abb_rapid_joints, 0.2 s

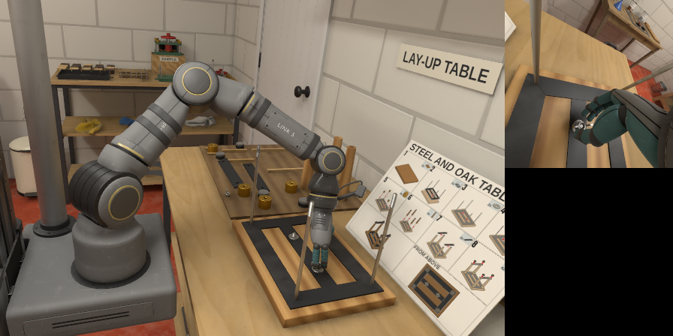R joints -35 43 -50 93 12 63 114, 497 -70 65, 24 17 -96, -56 -78 -28, 24, tips 13 21 105, 20 57 106, 5 58 106. Torso joints 522. Base. Camera 90 -668 571, 32 86 -40, 95 -31 9
MoveAbsJ [-34.9,43.2,-49.5,92.9,12.5,63.1,114.2], vmax, fine, tool0;
g_MoveTo 23.7;
Set_thumb [12.8,20.9,104.6];
Set_index [19.6,56.7,105.7];
Set_middle [5.0,57.8,105.6];
Set_torso [522.1];
Set_base [0.0,0.0,0.0];

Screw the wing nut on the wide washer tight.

MoveAbsJ [-33.8,31.4,-44.8,103.3,2.4,45.4,81.6], vmax, fine, tool0;
g_MoveTo 24.1;
Set_thumb [13.1,20.7,104.6];
Set_index [19.6,56.9,105.7];
Set_middle [5.0,58.0,105.6];
Set_base [0.1,0.0,0.0];
